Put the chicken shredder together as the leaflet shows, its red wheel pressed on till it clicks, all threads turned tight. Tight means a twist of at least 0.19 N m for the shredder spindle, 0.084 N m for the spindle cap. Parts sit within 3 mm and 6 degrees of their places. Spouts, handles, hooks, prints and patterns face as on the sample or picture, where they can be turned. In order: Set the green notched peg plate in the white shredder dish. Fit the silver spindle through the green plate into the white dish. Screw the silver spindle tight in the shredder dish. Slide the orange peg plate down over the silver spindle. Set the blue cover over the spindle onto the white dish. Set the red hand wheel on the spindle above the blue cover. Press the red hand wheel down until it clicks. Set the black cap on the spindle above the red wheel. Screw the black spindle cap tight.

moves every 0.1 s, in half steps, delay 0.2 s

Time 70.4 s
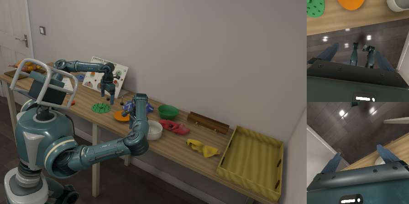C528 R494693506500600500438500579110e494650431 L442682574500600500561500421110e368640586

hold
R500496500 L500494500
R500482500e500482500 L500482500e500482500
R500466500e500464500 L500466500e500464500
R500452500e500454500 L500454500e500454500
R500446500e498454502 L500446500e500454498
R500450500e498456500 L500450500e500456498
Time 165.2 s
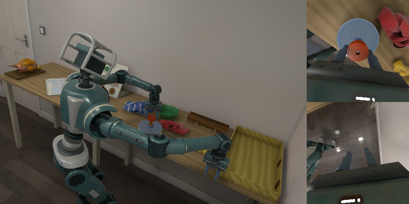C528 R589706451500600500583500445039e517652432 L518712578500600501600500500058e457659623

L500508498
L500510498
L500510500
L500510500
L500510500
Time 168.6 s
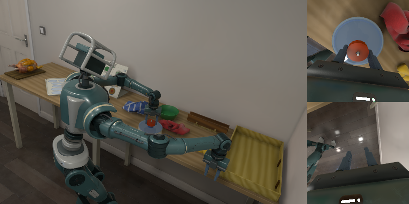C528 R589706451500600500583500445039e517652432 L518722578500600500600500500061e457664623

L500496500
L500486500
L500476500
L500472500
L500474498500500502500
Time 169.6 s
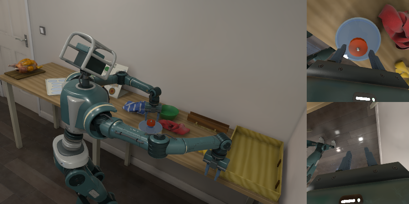C528 R589706451500600500583500445039e517652432 L518715578500600500600500500068e457661623

L500500500500500500460
hold
hold
hold
hold
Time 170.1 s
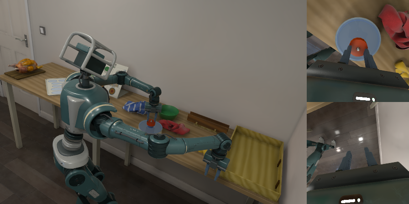C528 R589706451500600500583500445039e517652432 L518715578500600500600500500033e457661623

hold
L500502500
L500508500
L500514500
L500516500
L500516500
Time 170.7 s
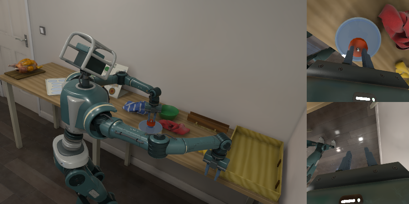C528 R589706451500600500583500445039e517652432 L518716578500600500600500500025e457661623

L500520500
L500526500
L500532500
L500536500
L500542500
L500548500
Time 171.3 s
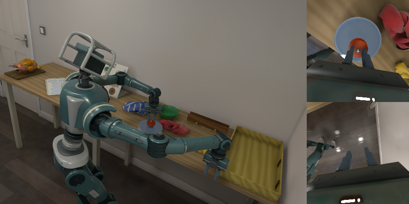C528 R589706451500600500583500445039e517652432 L518717578501600500600499500025e457662623

hold
L500548500
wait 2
L500512500500498500500
L500478502500492500500
L492448510500480500500
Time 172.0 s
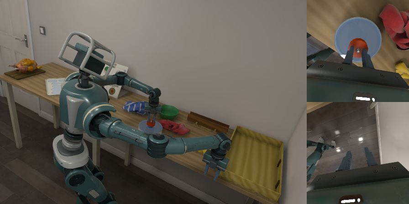C528 R589706450500600500583500445039e517652432 L518717578500600500600500500025e457662623

L480432522500472498519
L457458547500468500500
L443488569500466500500
L432506581500464500500
L428508582500464500500
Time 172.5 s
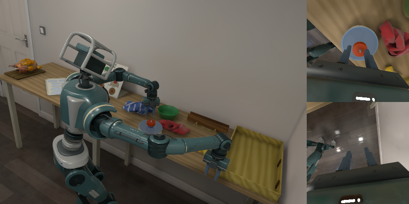C528 R589706451500600500583500445039e517652432 L512707585500600500598500522043e453657628

L428510582500466502500
L428510584500466502500
L430510585500464500500
L430510583500464500500
L428510582500466502500
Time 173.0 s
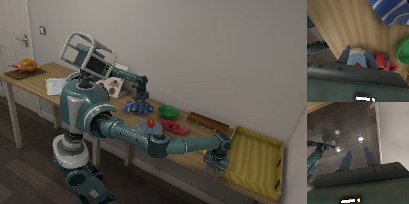C528 R590706451500600500583501445039e517652432 L493709607500600500586500552044e431659645

L428510582500466502500
L430510583500466500500e404500518
L430510583500466500500e404498512
L430508583500464500500e408500504
L430508583500464500500e412502498
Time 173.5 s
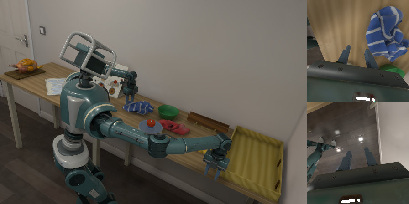C528 R590706451500600500583500445039e517652432 L474712630500600500565500576044e404660652

L430510585500466502500
L430510585500466502500
L430510585500466500500
L430508583500464500500
L430508583500464500500
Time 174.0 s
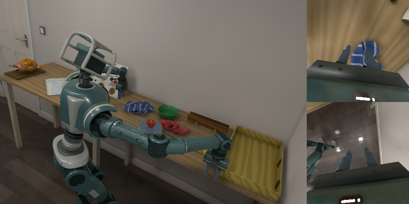C528 R589706451500600500583500445039e517652432 L455714652500600500537500593044e382661651

L430510583502466500500
L430510585502466500500
L430510585500466500500
L434516581500464500500
L440526571500464502500
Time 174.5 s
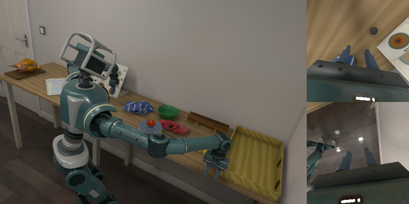C528 R589706451500600500583500445039e517652432 L436716674500600500506500600044e367661647

L463544545500468502500
L484558520502474500500
L496550504502482500500
L498532500500490500500
L500514500500496500500
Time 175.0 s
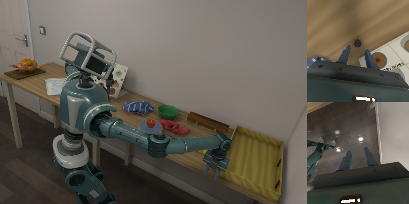C528 R590706451500600500583500445039e517652432 L426727687500600500477500597044e363661645

hold
hold
hold
hold
L504514500
L506528500
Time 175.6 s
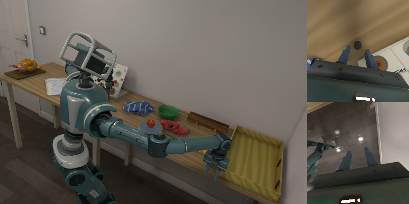C528 R589706451500600500583500445039e517652432 L425729687500600500474500597044e363662646

L504540500
L502546500
L500540500
L500528500
hold
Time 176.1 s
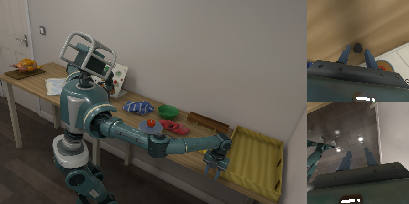C528 R589706451500600500583500445039e517652432 L426738687500600500474500597044e365663646

hold
hold
L500500500
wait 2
L500500500500500500460
L500500500500500500460
L500500500500500500460
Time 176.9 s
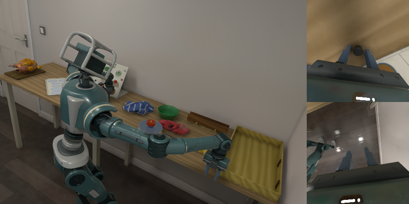C528 R589706451500600500583500445039e517652432 L426741687500600500474500597044e366663647

hold
hold
hold
L500494500500498500500
L500482500500494500500
L502460498500488500500
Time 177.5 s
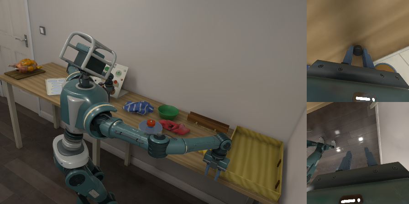C528 R589706451500600500583500445039e517652432 L426741687500600500474500597027e366663647

L504434494500482500500
L516422480500474500500
L533424461500466500500
L551442439500466500500
L562464425500468500500
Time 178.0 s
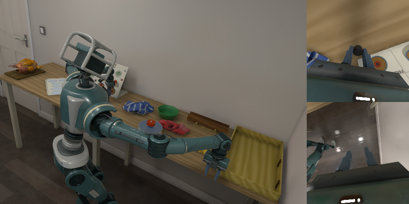C528 R589706451500600500583500445039e517652432 L429726684500600500459500591027e364662646

L568480419500468500500
Re498500500 L570486417498470500500e542496517
L570488417498470500500
L570486417500470500500
L568488417500470500500
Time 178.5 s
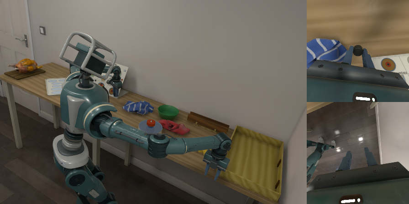C528 R589706451500600500583500445039e517652432 L446718664500600500434500575027e370661648

L570488417498470500500
Re500502500 L570488417498470500500e574496512
L570486415500470500500e580492510
L570486417500470498500e584494504
L568486417500470500500e588496498
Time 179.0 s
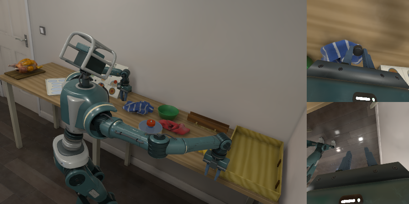C528 R589706451500600500583500445039e517652432 L464715642500600500417500555027e388661652

L568486417500470500500e592492492
L570486417500468500500
L572488418498468498500
L572486420498470498500
L570486417500470498500
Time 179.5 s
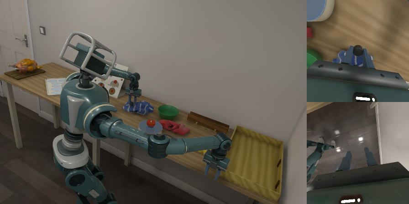C528 R589706451500600500583500445039e517652432 L483711619499600501405499530027e412659651

L570486417500470500500
L570486417500470500500
L570486417500470498500
L570486417500472498500
L570488417500472498500
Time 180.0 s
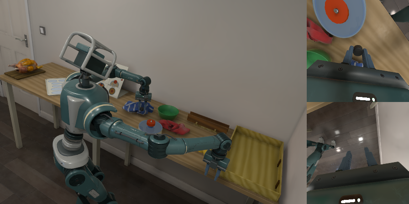C528 R590706451500600500583500445039e517652432 L501707598499600500400499503027e437658641

L562496427500472498500
L547508445500474498500
L529518467498480500500
L512524484498488500500
L502520496
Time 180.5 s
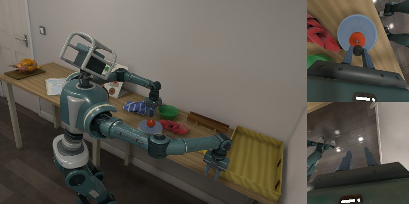C528 R590706451500600500583500445039e517652432 L517707579500600500402500478027e456656625

hold
hold
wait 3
L502506502
L502514502
L500518502
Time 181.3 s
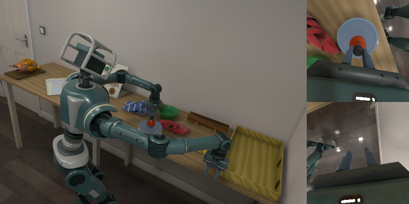C528 R589706451500600500583500445039e517652432 L518710578500600500403500475027e457658623

L500514500500502500500
L500512500500514500500
L500510500500528500500
L500508500500536500500
L500506500500538500500
